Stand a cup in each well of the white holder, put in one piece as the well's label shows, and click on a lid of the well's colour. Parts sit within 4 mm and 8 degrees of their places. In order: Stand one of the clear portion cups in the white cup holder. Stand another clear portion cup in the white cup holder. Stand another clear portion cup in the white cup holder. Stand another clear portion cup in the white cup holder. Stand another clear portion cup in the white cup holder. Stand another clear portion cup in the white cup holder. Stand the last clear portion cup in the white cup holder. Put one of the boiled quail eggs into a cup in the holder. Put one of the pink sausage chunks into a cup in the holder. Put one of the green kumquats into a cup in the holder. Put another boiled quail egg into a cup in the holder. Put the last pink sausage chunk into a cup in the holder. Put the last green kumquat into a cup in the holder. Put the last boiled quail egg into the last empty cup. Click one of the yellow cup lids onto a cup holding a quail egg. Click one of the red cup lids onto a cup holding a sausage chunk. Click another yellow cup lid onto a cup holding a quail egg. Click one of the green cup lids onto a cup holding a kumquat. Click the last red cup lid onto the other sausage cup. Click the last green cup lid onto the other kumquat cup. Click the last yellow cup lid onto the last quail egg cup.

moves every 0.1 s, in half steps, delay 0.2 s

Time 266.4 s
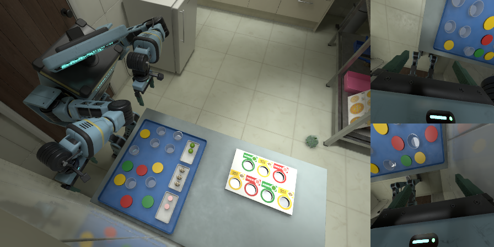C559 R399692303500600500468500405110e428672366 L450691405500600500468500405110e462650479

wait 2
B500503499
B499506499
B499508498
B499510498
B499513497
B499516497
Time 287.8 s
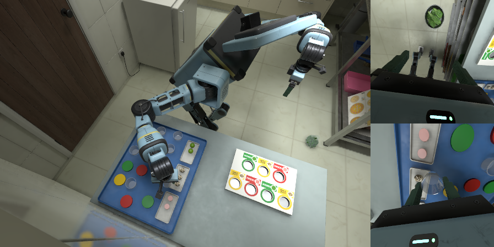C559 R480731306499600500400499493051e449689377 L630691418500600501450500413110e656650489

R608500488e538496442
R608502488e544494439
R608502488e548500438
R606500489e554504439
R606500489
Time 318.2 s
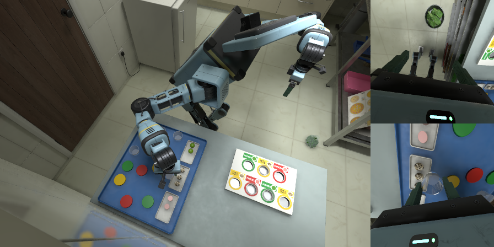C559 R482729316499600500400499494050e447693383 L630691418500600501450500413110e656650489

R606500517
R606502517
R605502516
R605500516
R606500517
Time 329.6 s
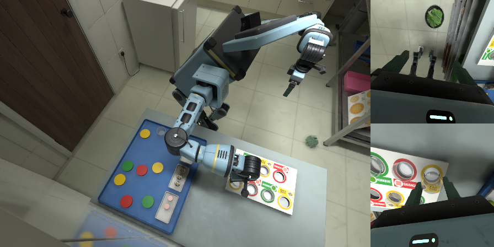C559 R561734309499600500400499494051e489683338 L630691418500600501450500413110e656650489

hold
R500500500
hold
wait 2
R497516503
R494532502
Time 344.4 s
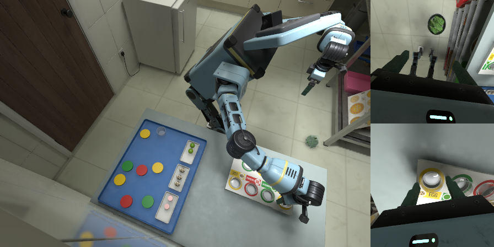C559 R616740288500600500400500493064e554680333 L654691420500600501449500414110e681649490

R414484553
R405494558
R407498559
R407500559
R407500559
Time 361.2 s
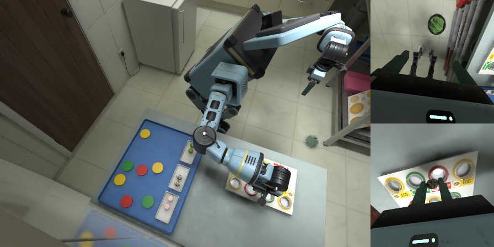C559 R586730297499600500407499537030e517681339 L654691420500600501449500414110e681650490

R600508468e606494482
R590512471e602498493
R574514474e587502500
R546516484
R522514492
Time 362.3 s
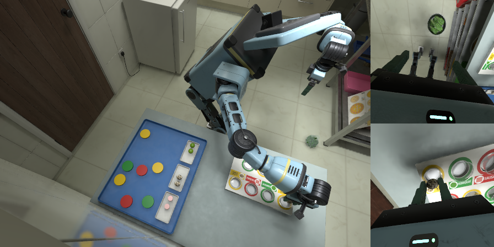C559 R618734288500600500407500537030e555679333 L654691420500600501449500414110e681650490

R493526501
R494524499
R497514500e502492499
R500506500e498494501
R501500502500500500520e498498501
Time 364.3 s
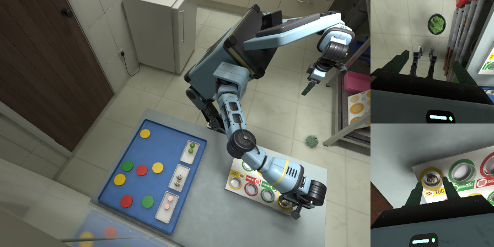C559 R617739288500600500407500537050e554679333 L654691420500600501449500414110e681650490

R420472503
R400480503
R390488504
R390494504
R390498504
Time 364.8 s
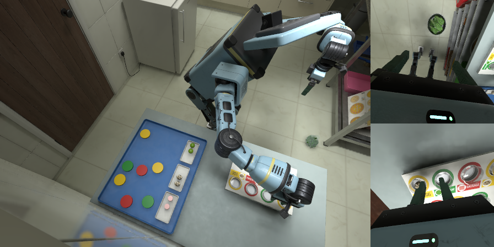C559 R600733288500600500407500537034e538678334 L654691420500600501449500414110e681650490

R390500504
R390500504
R390500504
R390500504
R390500504e433520538
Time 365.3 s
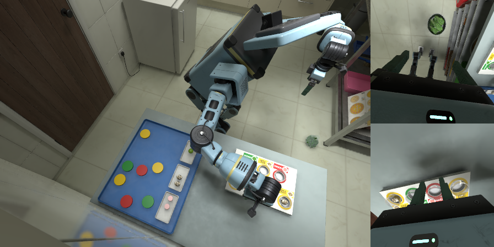C559 R570732288500600500407500537034e512683341 L654691420500600501449500414110e681650491

R390498504
R390498504
R392500502
R390502504
R390500504500500500500
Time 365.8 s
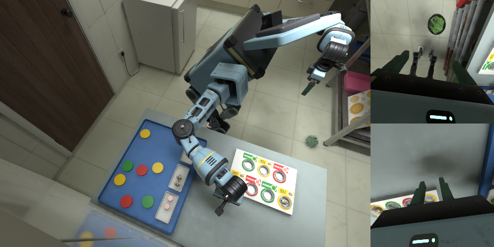C559 R540732289500600500407500537034e495689352 L654691420500600501449500414110e681650491

R390500504
R390502504e471506534
R390504504e474496528
R392508502
R394514503
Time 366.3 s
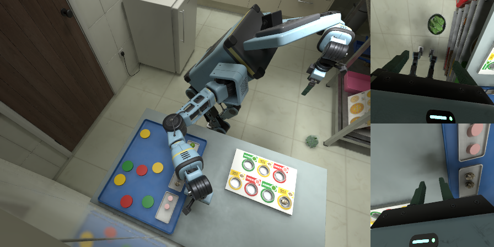C559 R509733290501600500407501536034e485693362 L654691420500600501449500414110e681650491

R407522503
R423528503
R454526501
R482520499
R494512499
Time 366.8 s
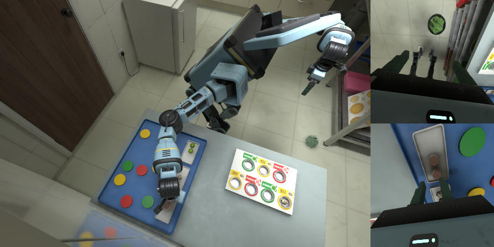C559 R483738290501600500407501536034e481694367 L654691420500600501449500414110e681650491

hold
hold
hold
hold
R502518499
R502534499
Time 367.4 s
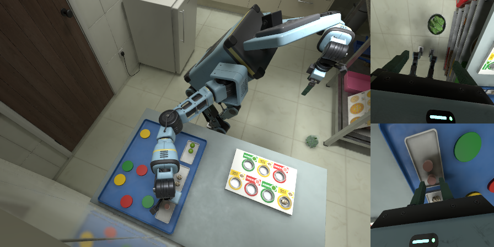C559 R480741290500600500407500537034e481695368 L654691420500600501449500414110e681650490

R500530500
R500518500
hold
hold
R500500500500500500486
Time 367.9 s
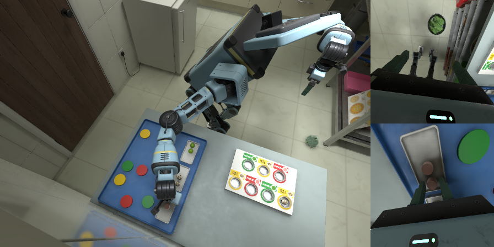C559 R480746290500600500407500537034e481697368 L654691420500600501449500414110e681650490

hold
hold
hold
hold
hold
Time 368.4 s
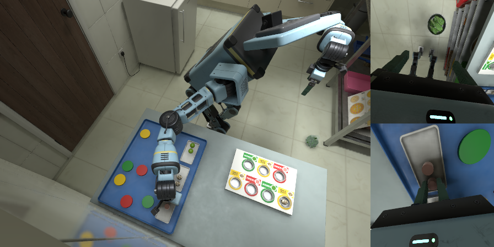C559 R480746290500600500407500537022e481697368 L654691420500600501449500414110e681650490

R507472502
R521444504
R549434510
R574440515e497486500
R591454517e500490497
R602470518e507498489
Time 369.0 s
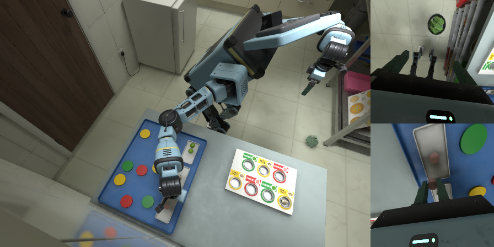C559 R488735292500600500407500537022e480695368 L654691420500600501449500414110e681650490

R606484520e510502487
R606492520e512502486
R607496522e515498480
R607500522
R609502520
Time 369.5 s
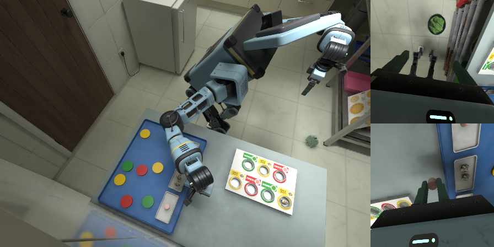C559 R512729297500600499407500537022e482694366 L654691420500600501449500414110e681650490

R609502520
R606500520
R606500520
R606500520
R606500520
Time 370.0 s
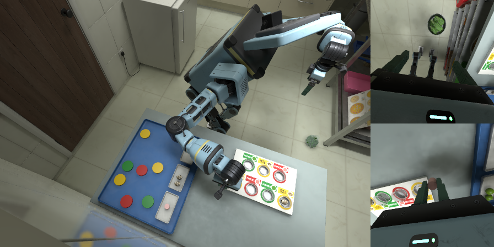C559 R542729303499600500407500537022e489692357 L654691420500600501449500414110e681650490

R606500520
R606500520
R606500520
R606502520
R606502520
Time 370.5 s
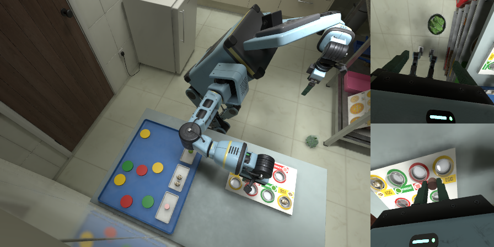C559 R574729309499600500407500537022e504686345 L654691420500600501449500414110e681650490

R606502520
R606504520e586482470
R603508520
R591514517
R574512512
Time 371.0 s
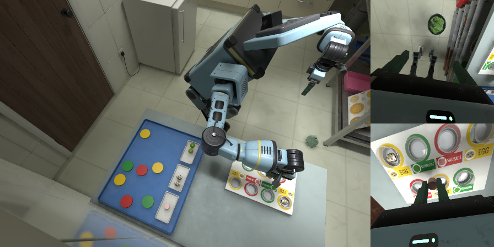C559 R603730315499600500407500537022e526678336 L654691420500600501449500414110e681650490

R546514509
R522512505
R508508501
hold
hold
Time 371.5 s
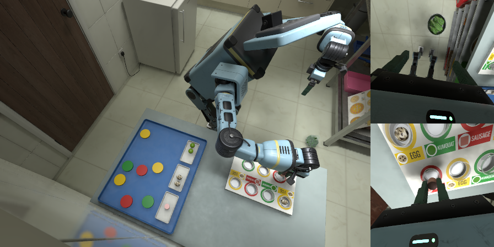C559 R618733318500600500407500537022e541676334 L654691420500600501449500414110e681650490

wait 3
R501514502
R501528502
R500526500
R500516500
hold
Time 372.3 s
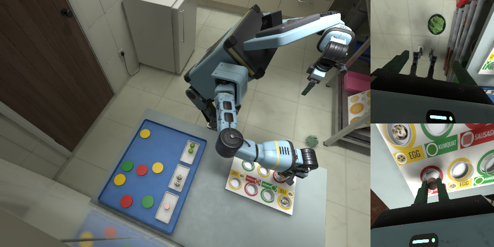C559 R618736318500600500407500537022e542677333 L654691420500600501449500414110e681650490

R500502500500500500521
hold
hold
hold
hold
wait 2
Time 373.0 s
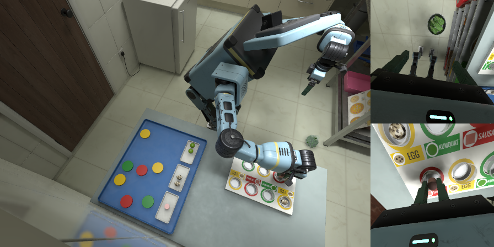C559 R618739318500600500407500537022e542678333 L654691420500600501449500414110e681650490

hold
hold
hold
R479484506
R454470513500500500495
R428472522
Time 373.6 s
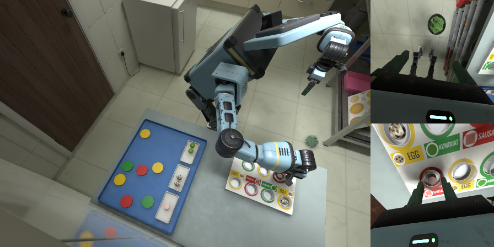C559 R617738318500600500407500537043e542678333 L654691420500600501449500414110e681650490

R410482529
R401490530
R399494530
R399496530
R400498532e407534547
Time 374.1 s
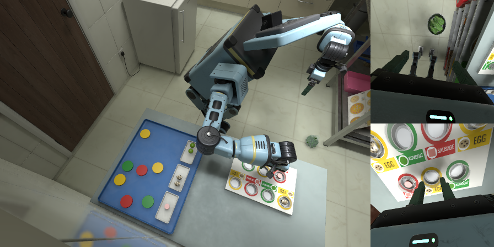C559 R595733325500600499407501537038e521680337 L654691420500600501449500414110e681650490

R398500533e410530554
R397500531e415530563
R397500531e418530571
R399498530
R399500530
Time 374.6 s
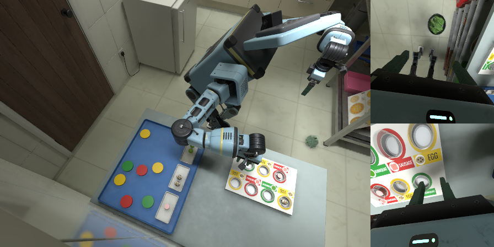C559 R567732333500600500407501537038e495689352 L654691420500600501449500414110e681650490

R400500529e435522591
R399500530e435502601
R400500532e443500605
R400502532e454510609
R399506530e461488611
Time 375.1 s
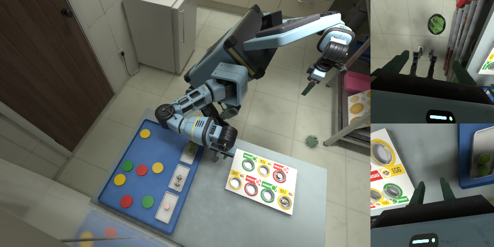C559 R539732341500600500407500537038e475695376 L654691420500600501449500414110e681650490

R400510529e469484612
R403510529e481500605
R418516525e490508590
R435524521
R460524511
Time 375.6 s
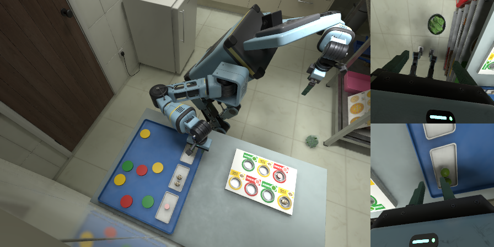C559 R512735349501600500407501537038e465695407 L654691420500600500449500414110e681649491

R483518504
R496510501
hold
R500500500
hold
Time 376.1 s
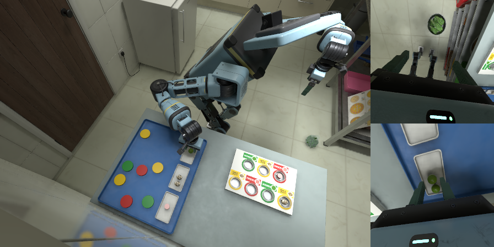C559 R505739351500600500407500537038e465697417 L654691420500600501449500414110e681650490

hold
R503516503
R504532505
R503532503
R501524502
R500516500
R500508500
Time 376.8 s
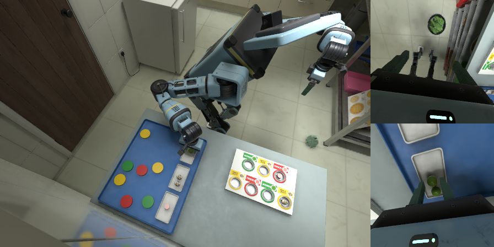C559 R505744352500600500407500537038e465699418 L654691420500600501449500414110e681650490

R500504500
hold
hold
R500500500500500500486
hold
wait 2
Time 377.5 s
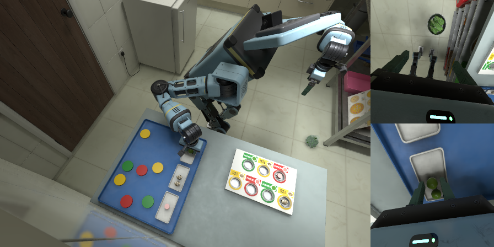C559 R505747352500600500407500537038e465700418 L654691420500600501449500414110e681650490

hold
hold
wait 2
R505474496
R515448490
R538438477
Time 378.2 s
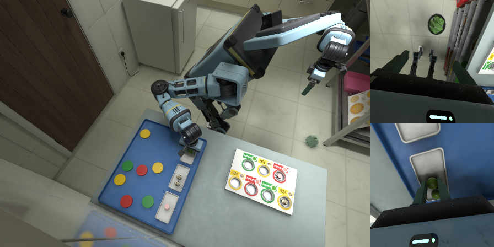C559 R505747352500600500407500537026e465700418 L654691420500600501449500414110e681650490

R560442462
R574456451
R581470448
R586482447
R586490447
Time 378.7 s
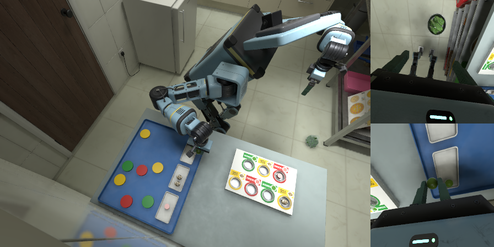C559 R517732344500600500407500537026e466694401 L654691420500600501449500414110e681650490

R587496446
R587500446
R587500446
R586500444
R586500444
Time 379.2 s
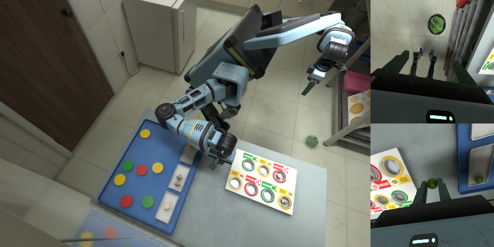C559 R541729330500600500407500537026e477690371 L654691420500600501449500414110e681649490

R587502446
R587502446
R587502446
R586502444
R586502444
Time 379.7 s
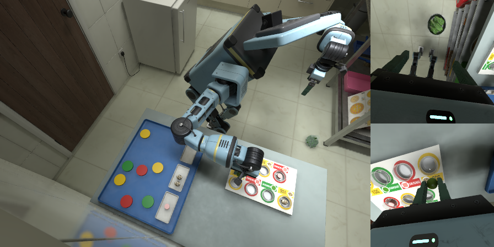C559 R565730315500600501407499537026e497686350 L654691420500600501449500414110e681649490

R587504446
R586508447
R573514454
R557514462
R534514475
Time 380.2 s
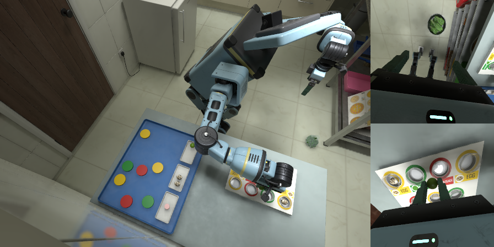C559 R590731300500600501407499537026e521681337 L654691420500600501449500414110e681649490

R516512487
R505508496
hold
hold
R499500498
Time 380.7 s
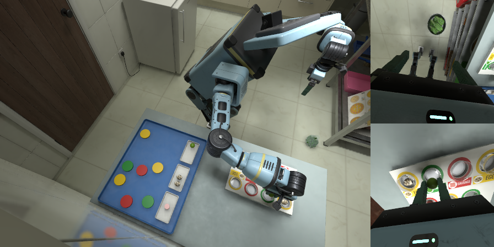C559 R599734295500600500407500537026e532680335 L654691420500600501449500414110e681650490

hold
hold
hold
R498514501
R497526503
R497524503
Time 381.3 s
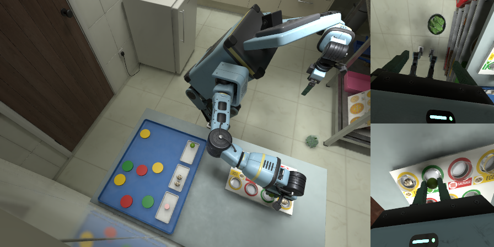C559 R599734295500600500407500537026e532680335 L654691420500600501449500414110e681650490

R500514500
R500506500
R500502500500500500520
hold
hold
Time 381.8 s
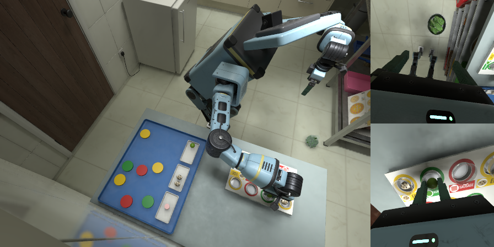C559 R598739295500600500407500537027e531681335 L654691420500600501449500414110e681650490

hold
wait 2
R478484505
R452470510500502500495
R423472516500504500500
R404482521500504500500
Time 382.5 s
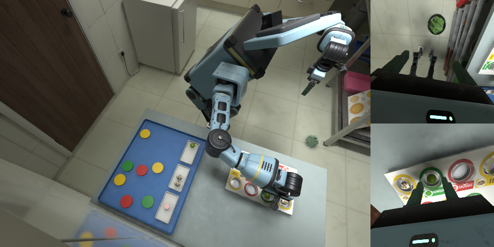C559 R598738295500600500407500537046e529681335 L654691420500600501449500414110e681650491

R395490523500506500500
R395494523
R395496523501504502500
R395498523501506502500
R395498523e427522556
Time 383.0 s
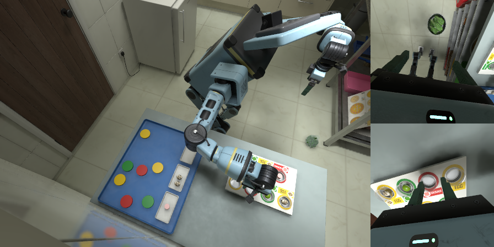C559 R571733300500600499409501540041e506685344 L654691420500600501449500414110e681650490

R394500524500504500500e432516559
R394500524501506502500
R395500523501506502500
R395500523500506500500
R395500523
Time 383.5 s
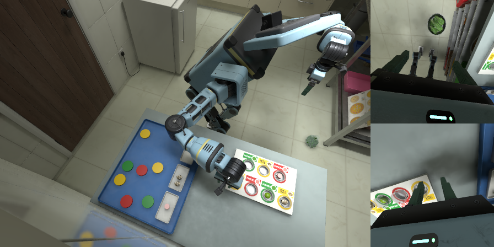C559 R542732306500600499411500545041e486691360 L654691420500600501449500414110e681650490

R395502523501504502500
R397504521501506502500e466506560
R395508523500506500500e467502565
R397514521500504500500
R410520519501504502500
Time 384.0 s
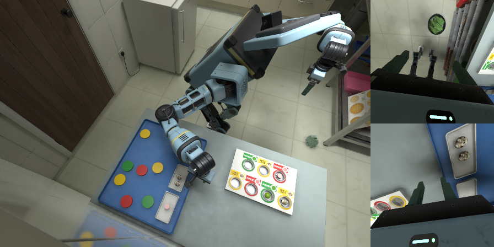C559 R513733312500600500413500549041e474696378 L654691420500600501449500414110e681650491

R430524515501504502500
R458524508
R483520504
R496510501
hold
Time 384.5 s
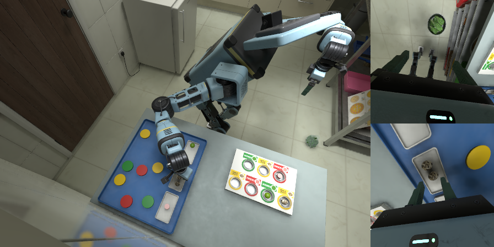C559 R491738316500600500415500552041e470698390 L654691420500600501449500414110e681650490

R500500500
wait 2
R497516497
R495532497
R495532497
R499524498
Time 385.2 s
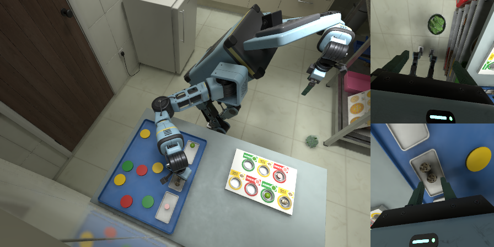C559 R490741316500600500415500552041e470699390 L654691420500600501449500414110e681650490

R500516500
R500508500
R500504500
R500504500500500500486
hold
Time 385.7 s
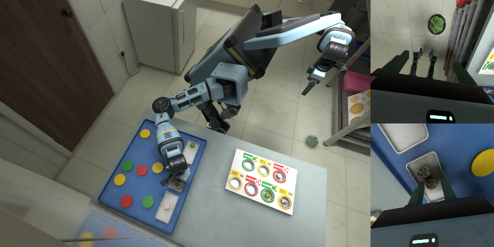C559 R490747316500600500415500552041e470701391 L654691420500600501449500414110e681650490

hold
hold
hold
hold
R510476500
R520450499
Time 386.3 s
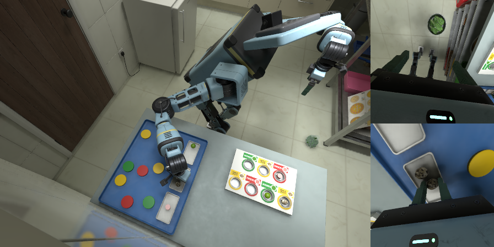C559 R490747316499600500415499552029e470700391 L654691420500600501449500414110e681650490

R544438503
R568440505
R586452505e506468469
R595468506e507458467
R600482507e513472462
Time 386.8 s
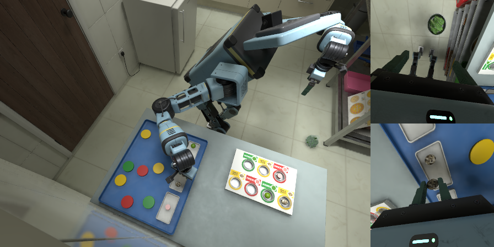C559 R499735317500600500415500552029e471698387 L654691420500600501449500414110e681650490

R603488507e522492451
R603494507e527496447
R602500508e530492445
R603500507
R603500507
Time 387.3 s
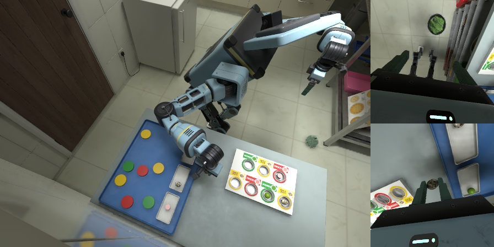C559 R523729319499600500415499552029e475692375 L654691420500600501449500414110e681650490

R603500507
R602502508
R603500507
R603500507
R602502508
